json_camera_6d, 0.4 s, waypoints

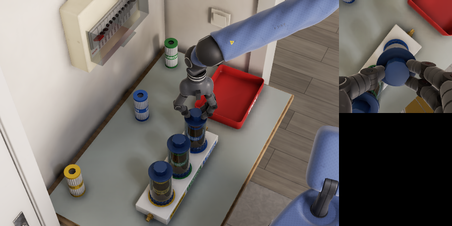R 89 -3 1796, 2 63 78, 99 -10 6, 32, tips 0 -27 176, 15 27 177, -15 27 177. Camera 2472, -1 -63 -77
{"arm": {"position": [0.089, -0.003, 1.796], "rotation": [-0.121, -0.770, 0.626, 0.993, -0.104, 0.064], "gripper": 0.032, "thumb": [0.000, -0.027, 0.176], "index": [0.015, 0.027, 0.177], "middle": [-0.015, 0.027, 0.177]}}

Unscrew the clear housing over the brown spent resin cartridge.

{"arm": {"position": [0.090, -0.003, 1.794], "rotation": [-0.795, -0.469, 0.385, 0.607, -0.625, 0.491], "gripper": 0.017, "thumb": [0.000, 0.003, 0.163], "index": [0.015, 0.004, 0.169], "middle": [-0.015, 0.004, 0.169]}}
